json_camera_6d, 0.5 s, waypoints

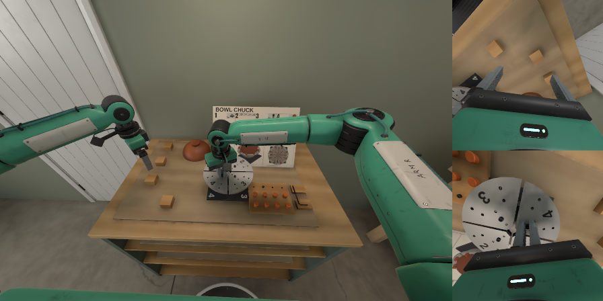R -19 100 625, -1 75 67, -91 27 -31, 8. L -323 34 589, 0 75 66, -69 -48 54, 104. Base. Camera 603, 0 -75 -66
{"right": {"position": [-0.019, 0.100, 0.625], "rotation": [0.413, 0.608, -0.678, -0.911, 0.271, -0.312], "gripper": 0.008}, "left": {"position": [-0.323, 0.034, 0.589], "rotation": [-0.725, 0.453, -0.519, -0.689, -0.480, 0.543], "gripper": 0.104}, "base": [0.000, 0.000, 0.000]}

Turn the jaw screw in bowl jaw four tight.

{"right": {"position": [-0.020, 0.100, 0.625], "rotation": [-0.638, 0.511, -0.576, -0.770, -0.433, 0.469], "gripper": 0.000}, "left": {"position": [-0.324, 0.034, 0.589], "rotation": [-0.725, 0.452, -0.520, -0.689, -0.480, 0.543], "gripper": 0.104}, "base": [0.000, 0.000, 0.000]}
